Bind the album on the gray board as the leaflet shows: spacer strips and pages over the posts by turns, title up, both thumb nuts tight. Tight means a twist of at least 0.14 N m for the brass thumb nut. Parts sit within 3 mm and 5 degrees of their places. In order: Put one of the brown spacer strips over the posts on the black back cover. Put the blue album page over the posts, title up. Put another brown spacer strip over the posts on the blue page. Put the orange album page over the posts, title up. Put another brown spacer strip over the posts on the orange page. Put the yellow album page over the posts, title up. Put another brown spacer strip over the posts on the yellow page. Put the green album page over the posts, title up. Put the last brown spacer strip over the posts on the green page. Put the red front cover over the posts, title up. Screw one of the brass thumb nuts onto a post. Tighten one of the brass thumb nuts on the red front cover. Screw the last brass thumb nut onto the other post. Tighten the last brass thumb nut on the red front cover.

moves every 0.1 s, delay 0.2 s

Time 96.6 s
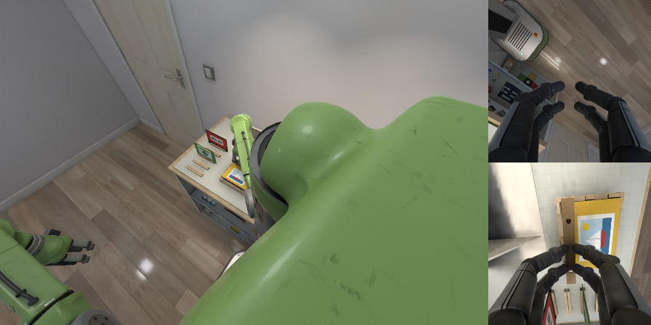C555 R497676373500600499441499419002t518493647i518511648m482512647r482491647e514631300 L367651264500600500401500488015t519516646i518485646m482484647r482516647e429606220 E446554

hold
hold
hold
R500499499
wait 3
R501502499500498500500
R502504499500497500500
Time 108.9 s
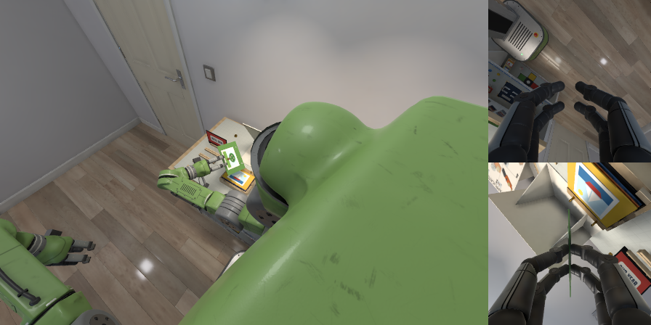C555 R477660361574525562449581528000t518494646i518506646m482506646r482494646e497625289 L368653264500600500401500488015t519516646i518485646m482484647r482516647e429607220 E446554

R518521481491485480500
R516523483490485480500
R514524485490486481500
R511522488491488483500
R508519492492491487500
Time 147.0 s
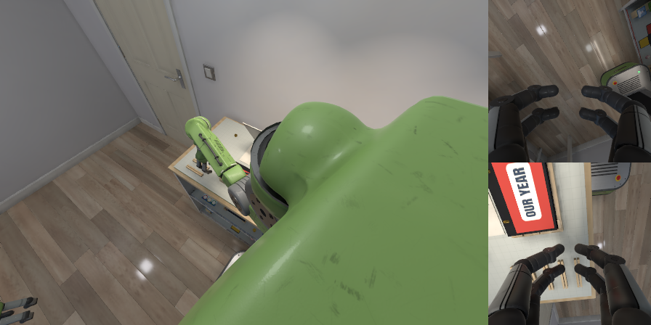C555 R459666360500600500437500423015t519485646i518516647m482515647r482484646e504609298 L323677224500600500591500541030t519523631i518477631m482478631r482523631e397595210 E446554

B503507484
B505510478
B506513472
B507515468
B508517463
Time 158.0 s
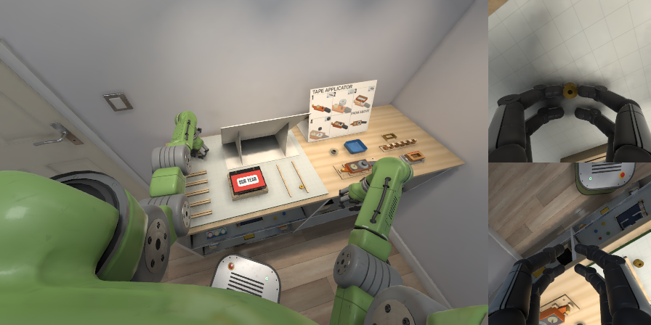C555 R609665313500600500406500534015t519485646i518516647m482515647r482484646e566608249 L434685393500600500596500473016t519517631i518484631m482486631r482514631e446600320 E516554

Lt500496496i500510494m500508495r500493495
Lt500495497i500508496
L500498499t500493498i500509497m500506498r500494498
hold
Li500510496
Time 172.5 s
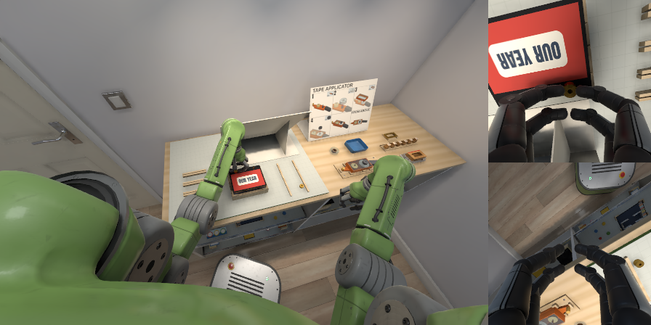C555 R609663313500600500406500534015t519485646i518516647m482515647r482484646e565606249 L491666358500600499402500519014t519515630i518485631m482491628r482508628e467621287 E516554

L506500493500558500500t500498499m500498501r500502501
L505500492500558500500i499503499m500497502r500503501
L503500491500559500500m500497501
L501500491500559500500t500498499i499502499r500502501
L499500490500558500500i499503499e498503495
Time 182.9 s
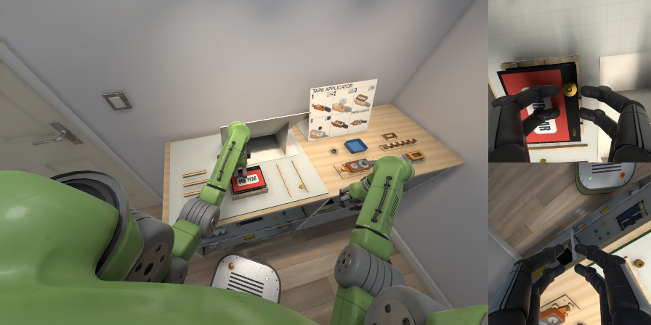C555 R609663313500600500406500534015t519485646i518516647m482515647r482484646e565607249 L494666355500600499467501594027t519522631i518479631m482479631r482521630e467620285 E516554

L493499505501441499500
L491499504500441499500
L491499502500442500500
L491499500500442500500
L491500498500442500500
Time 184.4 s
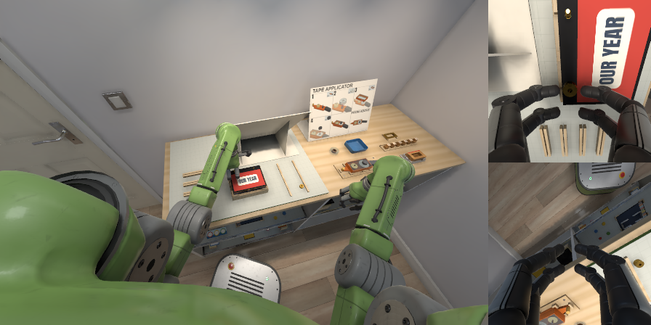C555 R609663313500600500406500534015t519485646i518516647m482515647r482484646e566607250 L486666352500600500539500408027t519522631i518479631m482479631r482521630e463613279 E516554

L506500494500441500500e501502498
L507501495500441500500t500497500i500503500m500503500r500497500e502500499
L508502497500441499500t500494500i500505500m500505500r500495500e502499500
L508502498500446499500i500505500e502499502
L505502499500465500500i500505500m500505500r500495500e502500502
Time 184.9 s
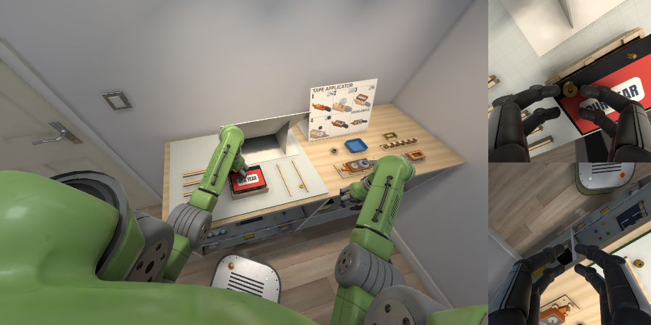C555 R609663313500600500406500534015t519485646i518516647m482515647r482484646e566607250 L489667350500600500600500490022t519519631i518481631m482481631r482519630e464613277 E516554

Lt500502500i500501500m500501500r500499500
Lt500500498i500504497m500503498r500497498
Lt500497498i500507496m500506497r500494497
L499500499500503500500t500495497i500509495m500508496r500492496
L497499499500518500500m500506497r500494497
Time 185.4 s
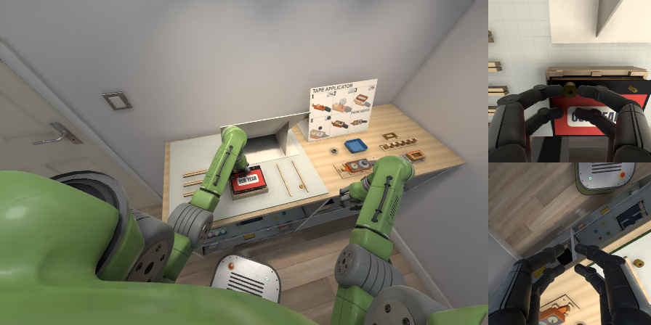C555 R609663313500600500406500534015t519485646i518516647m482515647r482484646e566607249 L491667349500600500598500521017t519517630i518484630m482486629r482514629e464613277 E516554

L495499499500535500500t500495498i500509497m500504499r500496499
L493499500500548500500t500496499i500508498m500501501r500499501
L491499501500555500500t500495499i500509497m500501501r500499501
L492499503500558500500t500495498i500509496m500501500r500499500
L493500505500558500500i500508496r500500499
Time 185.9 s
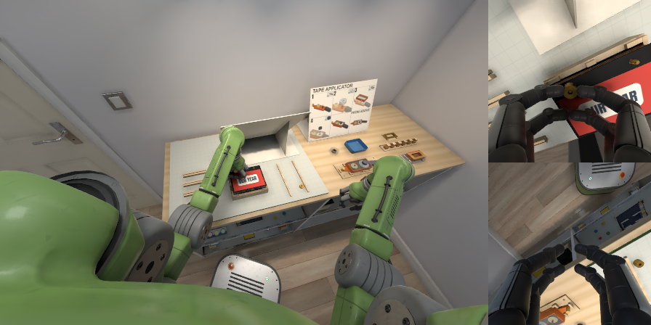C555 R609663313500600500406500534015t519485646i518516647m482515647r482484646e566607250 L488667350500600500590500457015t519516630i518486631m482492628r482508627e463616278 E516554

L494500506500558500500t500497498i500506497m500498500r500502500
L495500507500559500500i500504498m500497501r500503501
L497500508500559500500t500498499i500503499m500496502r500504502
L499500508500558500500
L501500508500558500500
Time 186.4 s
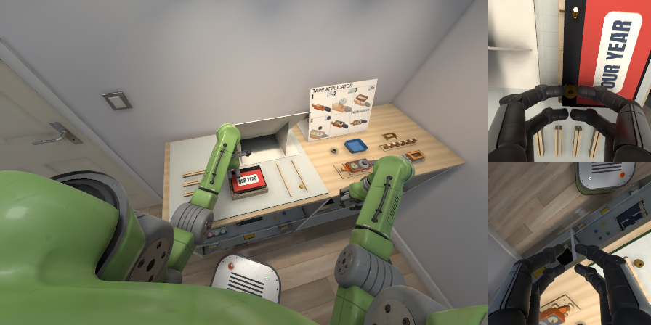C555 R609663313500600500406500534015t519485646i518516647m482515647r482484646e565607250 L485667354500600500506500400015t519517630i518485630m482490628r482510628e464620281 E516554

L502500507500558500500t500497499i500505498m500501500r500499500
L505499506500559500500m500501499
L506499505501559500500t500495498i500507497m500503499r500497499
L507499503501558499500
L508499502500558500500
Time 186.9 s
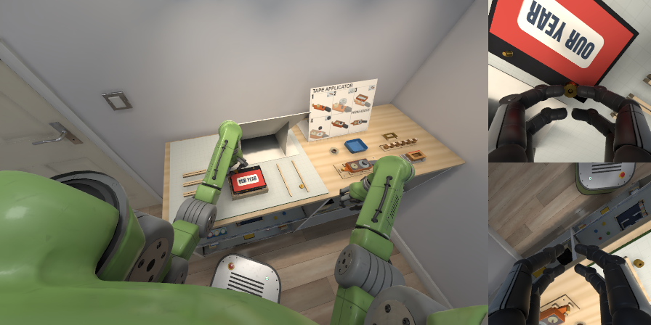C555 R609663313500600500406500534015t519485646i518516647m482515647r482484646e565607249 L488667357500600500415500447014t519516630i518486631m482490629r482510628e465623286 E516554

L508500500500559500500t499497499i500506498m500500501r500500501
L508500498500559500500i500505498m500499501r500501501
L507499496500558500500m500498501r500502501
L507500494500558500500t500498499i500504499m500498501r500502501
L506500493500558500500m500498501r500502501
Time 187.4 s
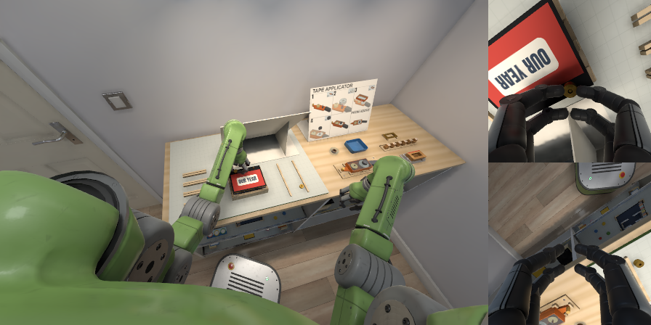C555 R609663313500600500406500534015t519485646i518516647m482515647r482484646e565607249 L492667358500600500413500549014t518516631i518485631m482491629r482510629e467626288 E516554

L504500492500558499500i500503499m500498501e500502497
L502500491500558499500
L501500491500559500500t500499499r500501500
L499500491500559500500
L497500491500558500500t500498500
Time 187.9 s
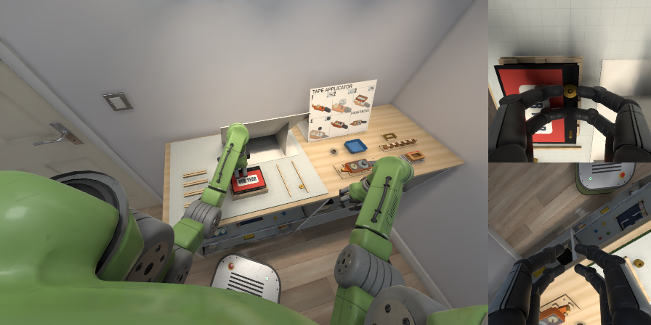C555 R609664313500600500406500534015t519485646i518516647m482515647r482484646e565607250 L494668354500600500501500600015t518516630i518485631m482488630r482511630e467629285 E516554

L495500492500558500500t500497499i500505498m500501499r500499499
L494500493500555500500t500498499
L495500496500535500500t500500499i500502500r500499500
Lt500501500i500499500m500499501r500501501
L500499500500502500500t500502500i500498500m500498501r500502501
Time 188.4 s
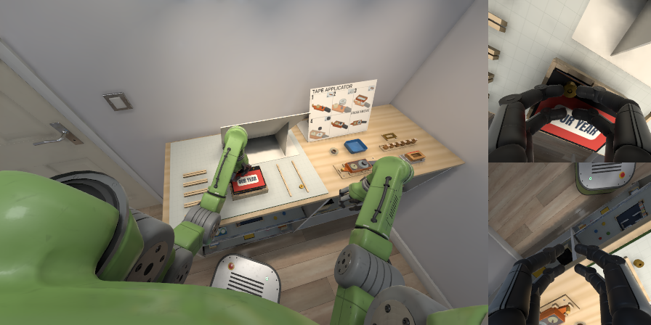C555 R609664313500600500406500534015t519485646i518516647m482515647r482484646e566607250 L492668350500600500581500559015t518516630i518485631m482489629r482511629e466633283 E516554

Lt500502500i500498500m500497501r500503500
Lt500503500i500498500m500496500r500504500
Lt500505500i500495500m500492500r500508500
Lt500504500i500494499m500492500
Lt500502500i500497499
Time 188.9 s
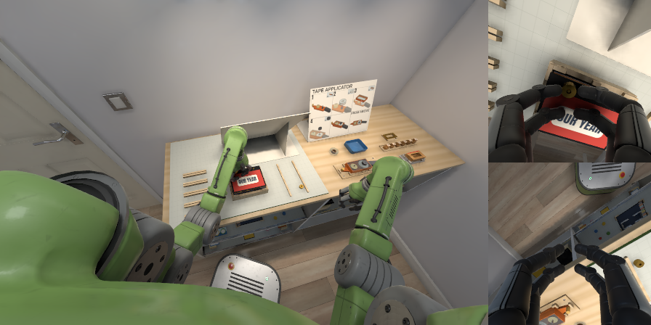C555 R609664313500600500406500534015t519485646i518516647m482515647r482484646e565607249 L493668350500600500582500557022t518520630i518481631m482485630r482516630e466633283 E516554

hold
Li500501500r500502501
hold
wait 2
L501498500500482499500
L503497502499463499500
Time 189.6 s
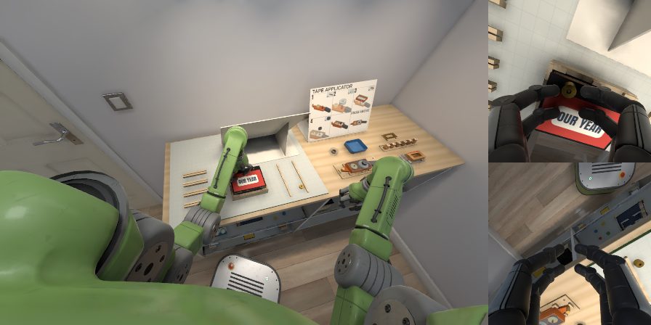C555 R609664313500600500406500534015t519485646i518516647m482515647r482484646e565607249 L493668350500600500582500557027t518522630i518478631m482479630r482522631e467633283 E516554

L503497505499451500500
L503497507500445500500
L502498508500443500500
L500499508500442500500
L498499508500441500500
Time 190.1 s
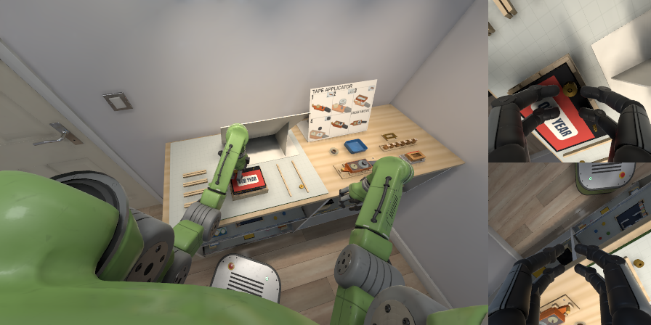C555 R609664313500600500406500534015t519485646i518516647m482515647r482484646e565607249 L494667353500600499509501600027t518522630i518478631m482479630r482522631e467628285 E516554

L496499507500442500500
L494499506500442500500
L493500505500442501500
L492499504500442501500
L491499502500442500500
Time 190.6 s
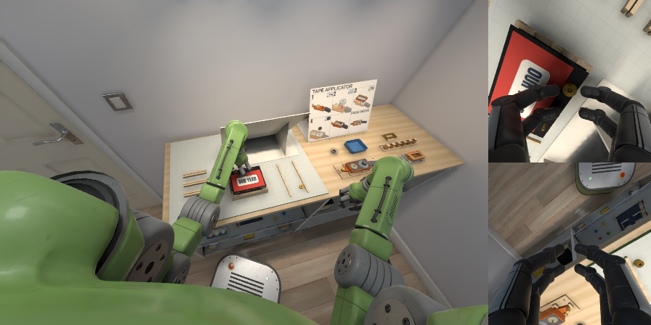C555 R609664313500600500406500534015t519485646i518516647m482515647r482484646e565607249 L492667357500600499417501556027t518522630i518478631m482479630r482522631e467622287 E516554

L490499500500441500500
L491499498500442500500
L491500496500442500500
L492500495500442501500
L493499493500442501500
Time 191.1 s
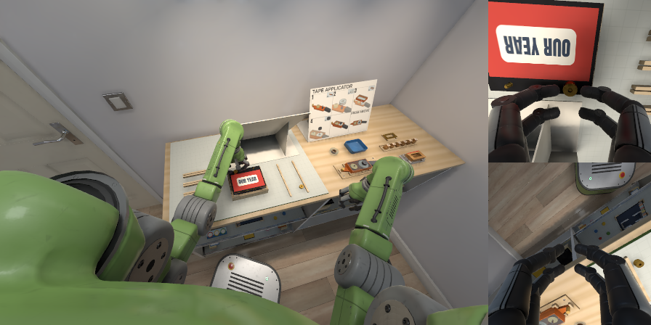C555 R609664313500600500406500534015t519485646i518516647m482515647r482484646e565607249 L488667357501600499411500454027t518522630i518478631m482479630r482522631e465617285 E516554

L494499492500442500500
L496500491500442500500
L497500490500441500500e498497492
L500499490500441500500e499502493
L502499491500442500500e499503494
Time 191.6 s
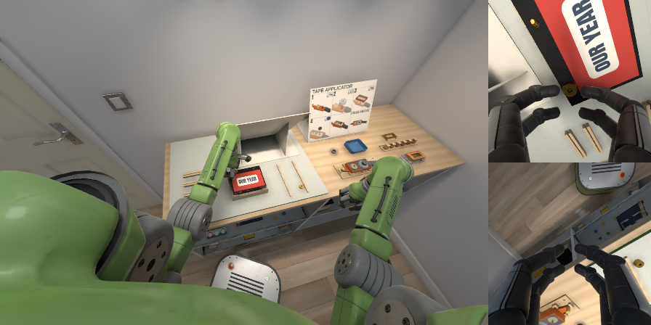C555 R609664313500600500406500534015t519485646i518516647m482515647r482484646e566607249 L485667354500600500498500400027t518522630i518478631m482479630r482522631e463612280 E516554

L504499492500442500500e500501495
L505500492499442500500e501502496
Re500500501 L506500493499442500500e501504498
L507501495500441500500t500497500i500503500m500502500r500497500e502501499
L508502497500441500500t500495500i500505500m500505500r500495500e502497500
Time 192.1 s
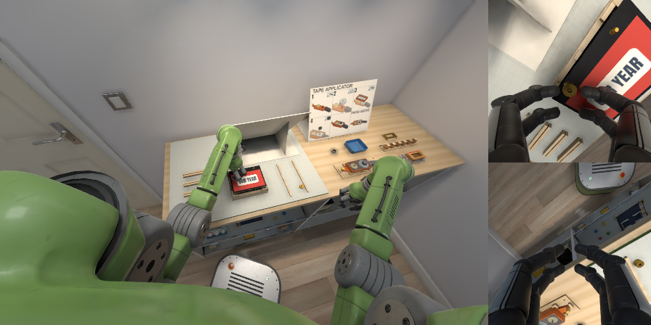C555 R609663313500600500406500534015t519485646i518516647m482515647r482484646e566607250 L488667350500600499586499449027t518522630i518478631m482479630r482522631e463613277 E516554

L508502498500445500500t500495500i500505500r500495500e503496501
L505501499500465500500i500505500m500505500r500495500e502499502
L501500499t500498500i500505500m500505500r500495500e501501501
Lt500502500i500501500m500501500r500499500e500501501
L499500499500500500500t500497497i500509495m500507496r500492495
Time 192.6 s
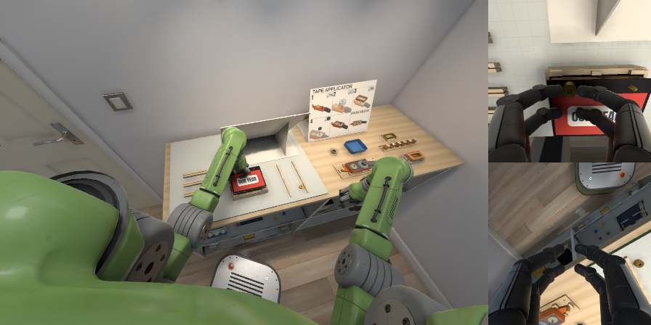C555 R609664313500600500406500534015t519485646i518516647m482515647r482484646e565607249 L491668349500600500598500521017t518517631i518483631m482485630r482515631e464613277 E516554

Lt500490494i500517489m500515491r500485490
L499500499500503500500t500486492i500521486m500519487r500481487
L497499499500518500500m500514491r500486491
L494499499500535500500t500484492i500523487m500513493r500487494
L492499500500548500500
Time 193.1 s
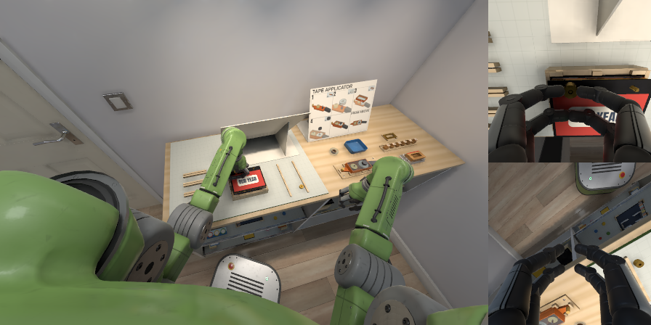C555 R609664313500600500406500534015t519485646i518516647m482515647r482484646e565607249 L490669349500600499599500511014t518516629i518485630m482494625r482506625e464614277 E516554

L492499501500555500500i500523486r500487493
L492500503500558500500t501485491i500524485m500514491
L492500505500559499500
L494500506500559499500
L496500507500558500500
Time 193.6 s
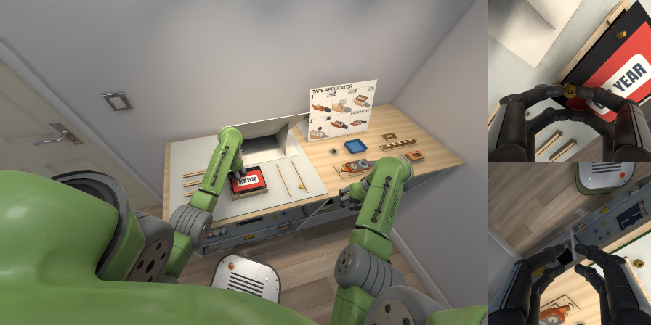C555 R609664313500600500406500534015t519485646i518516647m482515647r482484646e566607250 L486668351500600499564499424014t518515630i518485631m482494627r482505626e463617278 E516554

L498500508500558500500
L499500508500559500500
L501500508500559499500
L503500507500558499500
L505500506501558500500
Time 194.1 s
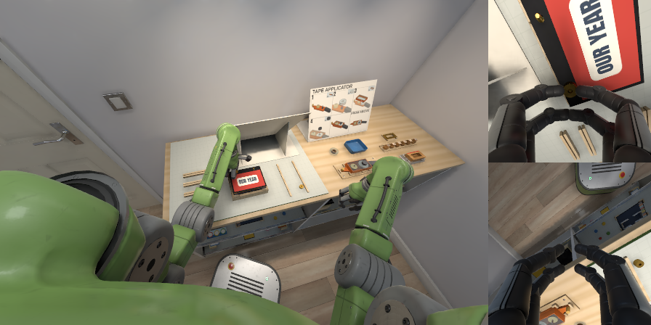C555 R609664313500600500406500534015t519485646i518516647m482515647r482484646e565607249 L486668355500600499464499407014t519515630i518485631m482494627r482505626e464621283 E516554

L506500505501559500500
L507500503500559500500
L508500501500559500500
L509500499500558500500
L508500498500558500500
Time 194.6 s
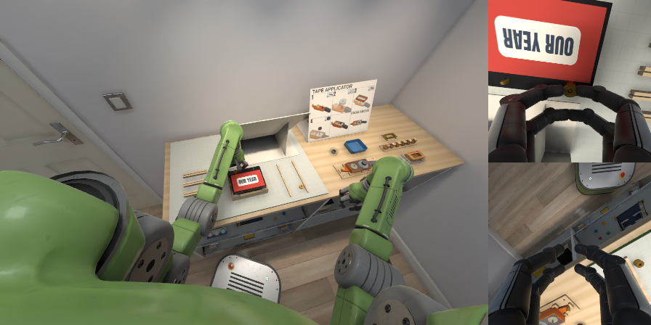C555 R609664313500600500406500534015t519485646i518516647m482515647r482484646e565607249 L489668358500600499401500487014t519515630i518485631m482494627r482505626e466624287 E516554

L507500496500559499500
L507500494501559499500
L506500493501558500500
L504500492500558500500
L502500491500559500500e500503496
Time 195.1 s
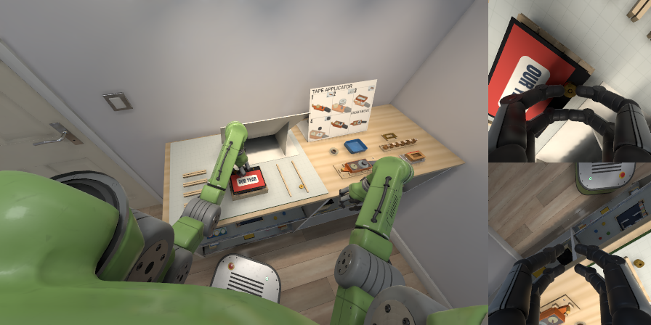C555 R609664313500600500406500534015t519485646i518516647m482515647r482484646e565607249 L493668356500600500441500581013t519515630i518485631m482494627r482505626e467628287 E516554

Re500500501 L500500491500558499500e498500493
Re500502501 L499500491500554499500e498499493
L497500492500549500500
L497500494501542500500
L496500495500535499500
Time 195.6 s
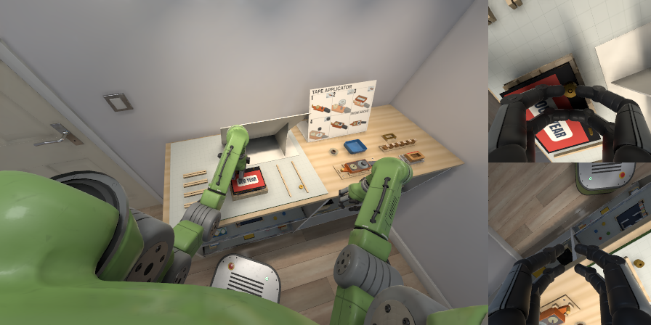C555 R609665313500600500406500534015t519485646i518516647m482515647r482484646e565608250 L494669352500600499536501593013t519515630i518486631m482494627r482505626e467629284 E516554

L496500496500529499500
L497500497500525500500
L497500498500520500500
L498500498500515500500
L498500499500508500500
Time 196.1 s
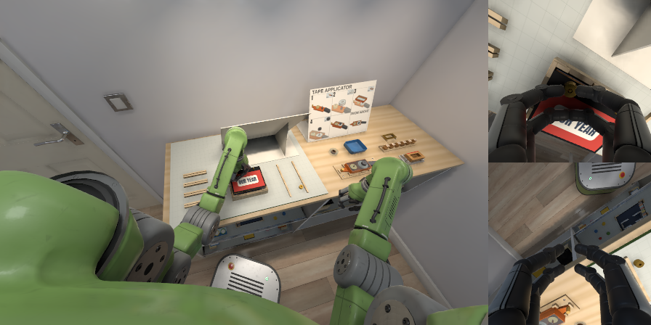C555 R609665313500600500406500534015t519485646i518516647m482515647r482484646e565608250 L493669350500600500578500563013t519515630i518486631m482494627r482505626e466632282 E516554

hold
hold
hold
L498500499500509500500
L497500498500517500500
L497500499500514499500i501523485
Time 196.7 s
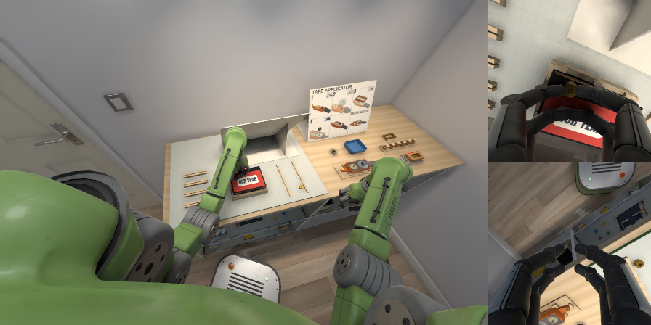C555 R609665313500600500406500534015t519485646i518516647m482515647r482484646e565608250 L492669350500600500583500556013t519515630i518486631m482494627r482505626e466632282 E516554

Li501523485
Li501523485
Li501523485r500487491
L499500500500502500500i501523485
L498500499500511500500i502523485
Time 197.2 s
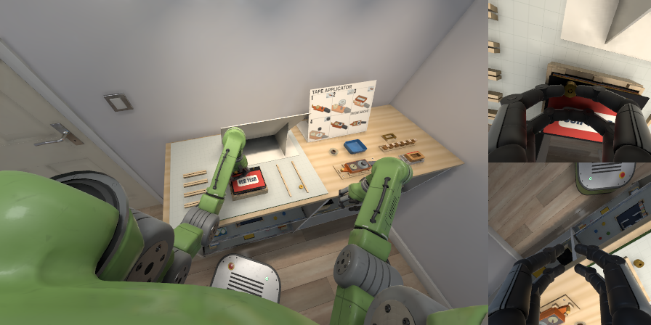C555 R609665313500600500406500534015t519485646i518516647m482515647r482484646e565608250 L492669350500600500590500543013t519515630i518486631m482494627r482505626e466633282 E516554

L497500499500520500500i502523485
L496500499500522500500i502523485
L497500499500518500500i502523485
L498500499500511500500i502523484
Li502523484
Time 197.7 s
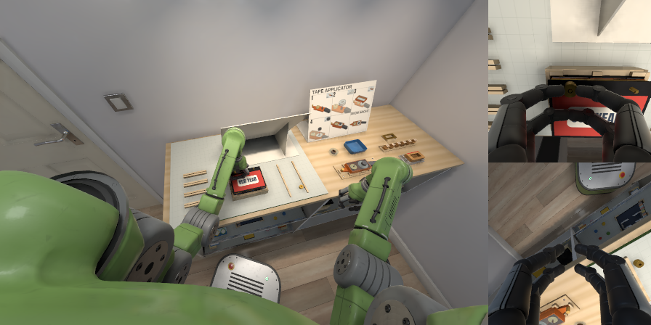C555 R609665313500600500406500534015t519485646i518516647m482515647r482484646e566608250 L491669349500600500598500517013t519515630i518486631m482494627r482505626e466634282 E516554

Li502523484
L499500500500501499500i502523484
Li502523485
Li502523485
Lt499489493i502518489m500511493r500490494
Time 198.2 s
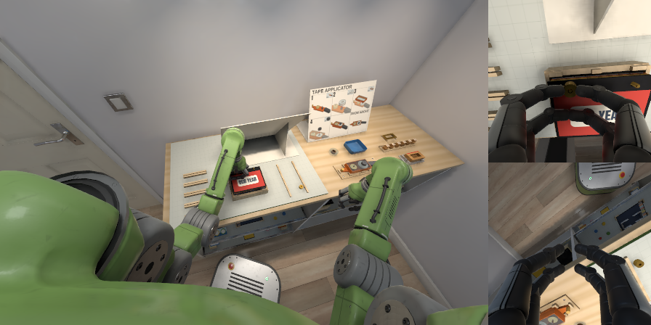C555 R609665313500600500406500534015t519485646i518516647m482515647r482484646e565608250 L490669349500600500599500514013t519515630i518486631m482494627r482505626e465634282 E516554

Lt500496498i501507497m500504498r500496498
Lt500501500i500500501m500499500r500501500
Lt500501500i500499500
Lt500502500i500498500m500498500r500502500
Lt500502500i500498500m500498500r500502500
Lt500506501i500495500m500493501r500507501
Lt500507500i500493499m500489502r500512502
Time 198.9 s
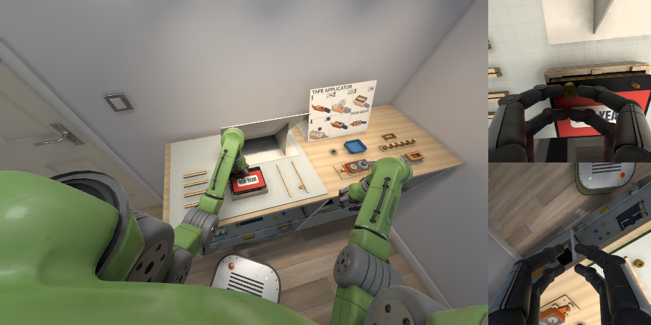C555 R609665313500600500406500534015t519485646i518516647m482515647r482484646e565608249 L490670349501600500599500513018t519517631i518483631m482492627r482507627e465634281 E516554

Lt500503500i500495500m500489503r500512503
Li500498499
hold
Lr500502501
Lm500499500
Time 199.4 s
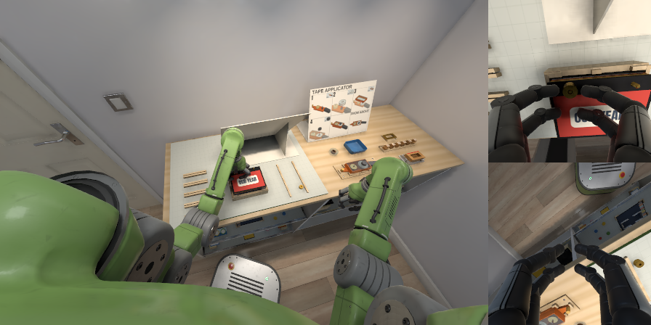C555 R609665313500600500406500534015t519485646i518516647m482515647r482484646e565608249 L490670349501600500599500513027t519522631i518478630m482480630r482520630e465634281 E516554

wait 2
L502496500500483500500
L505491501500465500500
L506485502500453500500
L508482504500446500500t500501499i500499500m500498500r500502500
L514483504500442500500t500501499
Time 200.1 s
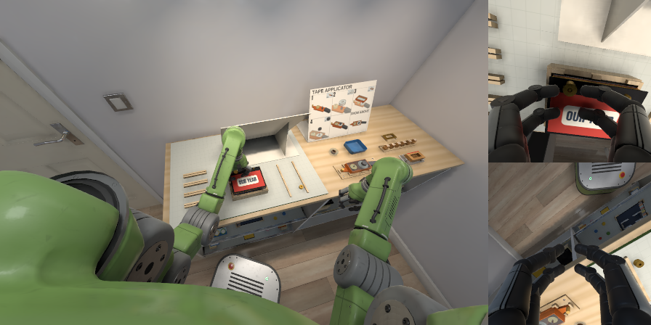C555 R609665313500600500406500534015t519485646i518516647m482515647r482484646e565608249 L492666350501600500585500553027t519522631i518478630m482479630r482521630e466630282 E516554

L520486504500441500500t500501500
L529490504500440500500
L536494503499441500500
L540498502500441500500
L541500501500441500500
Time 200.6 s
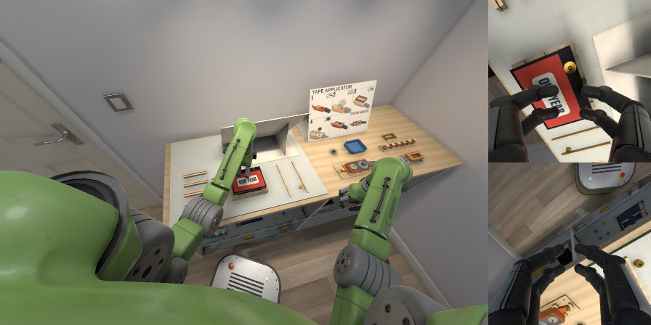C555 R609665313500600500406500534015t519485646i518516647m482515647r482484646e566608249 L505660353500600499494501600029t519523631i518477630m482477630r482523630e471618286 E516554

L542501500500441500500
L542502499500441499500
L542503497501441499500
L541505495501441500500
L540508493500441500500
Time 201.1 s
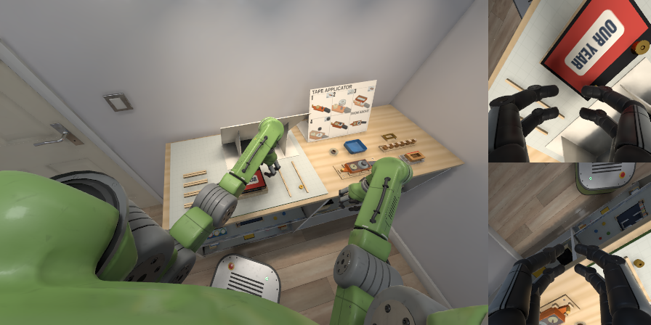C555 R609665313500600500406500534015t519485646i518516647m482515647r482484646e565608249 L527662353500600499409500541029t519523631i518477630m482477630r482523630e482609291 E516554

L540510491500441499500
L539512490501441499500
L538513489501441499500e522494503
L537513487501441499500e522499502
L536514486500441499500
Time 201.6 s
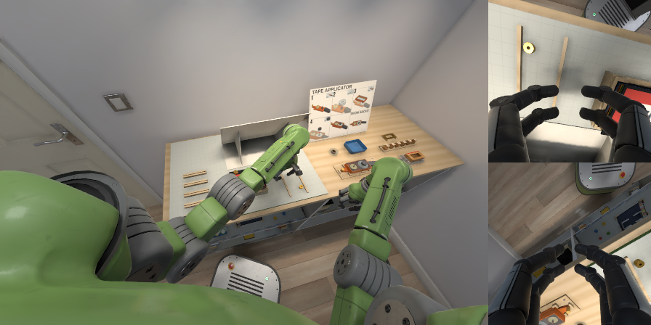C555 R609665313500600500406500534015t519485646i518516647m482515647r482484646e565608249 L548667349499600499421499439029t519523631i518477630m482477630r482523630e494602294 E516554

L533514486500441499500
L528513486500443499500
L521510488501454499500
L514507492501467499500
L506504496500483499500
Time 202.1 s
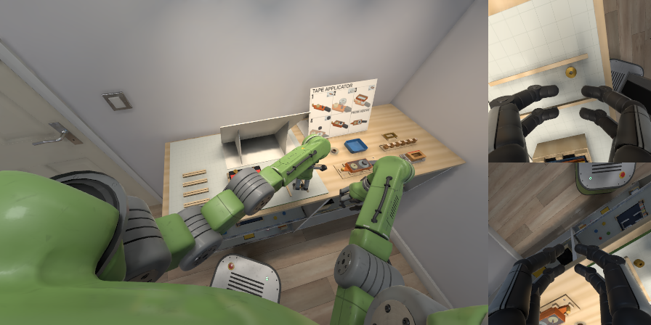C555 R608663313500600500406500534015t519485646i518516647m482515647r482484646e565607249 L565673342500600499509499400029t519523631i518477630m482477630r482523630e505597295 E516554

L500501498500494499500
Le498521499
Le499521499
hold
Le500520500
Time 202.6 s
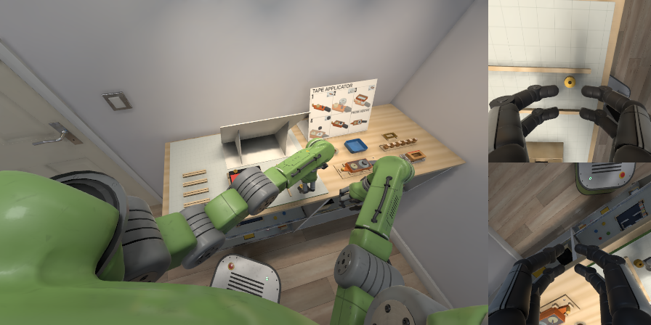C555 R609663313500600500406500534015t519485646i518516647m482515647r482484646e565607249 L567674341500600500525500403029t519523631i518477630m482477630r482523630e506596294 E516554

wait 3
Re501495501 L498506499
L498513499500500501500
L498518499
L498519498
R499499500 L498514499
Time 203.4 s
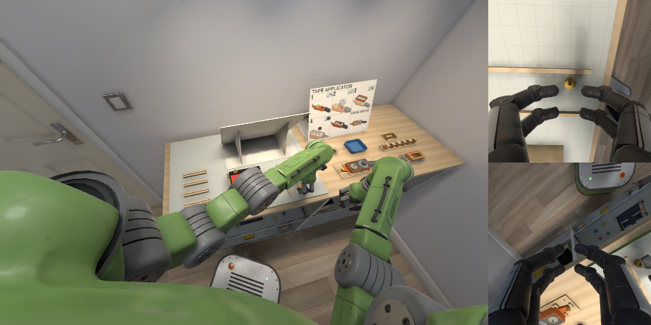C555 R609664313500600500406500534015t519485646i518516647m482515647r482484646e565607249 L567679341499600500525500403029t519523631i518477630m482477630r482523630e507598295 E516554

L498509499
hold
L499500499
hold
Lt500496500i500502500m500502500r500498500
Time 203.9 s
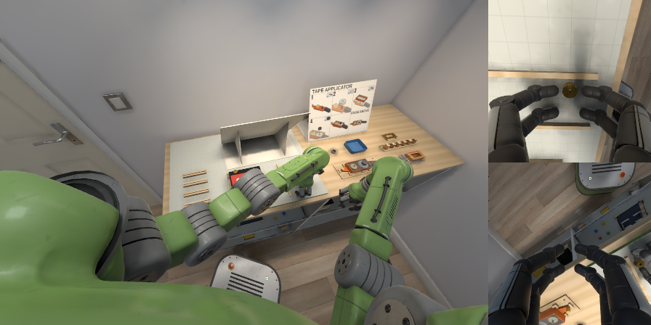C555 R609664313500600500406500534015t519485646i518516647m482515647r482484646e565607249 L566685341499600500525500403029t519523631i518477630m482477630r482523630e508600295 E516554

Lt500494500i500508500m500508500r500492500
Li500505500m500510500r500495500
Lt500497500i500505500m500505500r500495500
Lt500498500i500505500m500504500r500495500
Lt500498500
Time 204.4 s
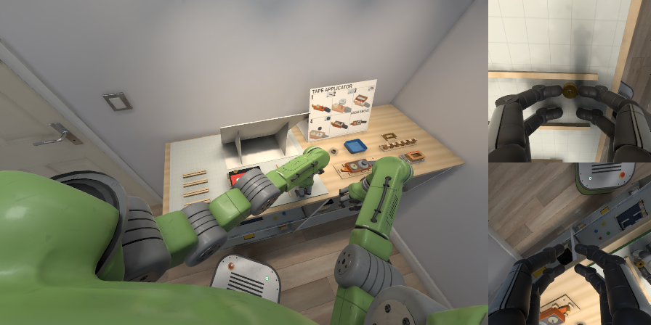C555 R609664313500600500406500534015t519485646i518516647m482515647r482484646e565607249 L566685341499600500525500403018t519517631i518483630m482485630r482517630e508600295 E516554

Lt499500500i500499500
Lt500500498i500503498m500503498r500498498
Lt500497497i500506496m500506497r500496497
Lt500495497i500510495m500508496r500493496
Li500508496
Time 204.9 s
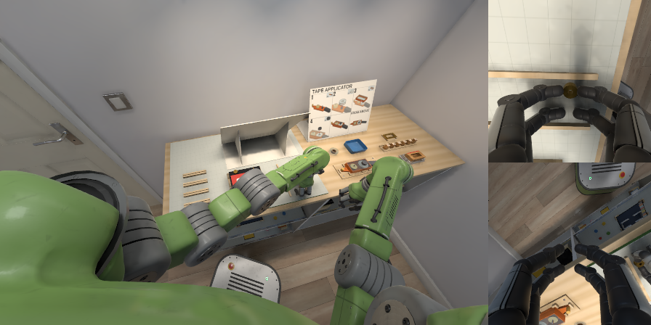C555 R609664313500600500406500534015t519485646i518516647m482515647r482484646e565607249 L566685341499600500525500403015t518517630i518485630m482488629r482512629e508600295 E516554

Lt500493498i500509497m500505498r500494498
Li500509497m500504499
hold
Lt500495498i500509496m500502500r500499500
Lt500497499i500506498m500499501r500501501
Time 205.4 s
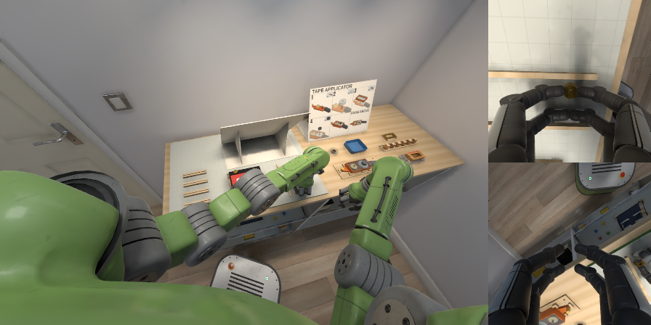C555 R609664313500600500406500534015t519485646i518516647m482515647r482484646e565607249 L566685341499600500525500403013t518516630i518486630m482494627r482507627e508600295 E516554

L499495499i500505499m500498502r500502502
L497490500500498500500t500498499i500504498m500497501r500503501e497501499
L487483501500489500500i500504498m500497501r500503501e488508496
L475478503500478500500t500499499i500503498e479514494
L465476506500473500500m500498501r500502501e473515493
L458477507500473500500
